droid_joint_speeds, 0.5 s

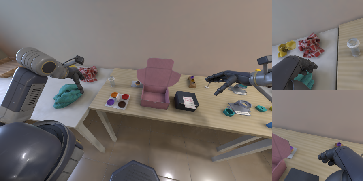R joints 53 77 -51 74 90 -80 19, 581 -250 207, -8 57 -82, 99 13 0, 96, tips 15 -12 123, 21 106 124, 4 106 125, -13 107 122, -28 104 102. L joints 89 75 -50 116 62 -103 48, 387 433 196, 11 -8 -99, -79 -62 -4, 96, tips 15 12 123, 21 -106 124, 4 -106 125, -13 -107 122, -28 -104 102. Torso joints 463. Base. Camera 108 23 528, 68 22 -70, 31 -95 0

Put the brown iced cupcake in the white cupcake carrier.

[0.00, 0.00, 0.00, 0.00, 0.00, 0.00, 0.00, 0.00, 0.000, 0.000, 0.000, 0.000, 0.000, 0.000, 0.000, 0.000, 0.000, 0.000, 0.000, 0.000, 0.000, 0.000, 0.000, 0.00, 0.00, 0.00, 0.01, 0.00, 0.00, 0.01, 0.00, 0.000, 0.000, 0.000, 0.000, 0.000, 0.000, 0.000, 0.000, 0.000, 0.000, 0.000, 0.000, 0.000, 0.000, 0.000, 0.000, 0.001, 0.000, 0.001]
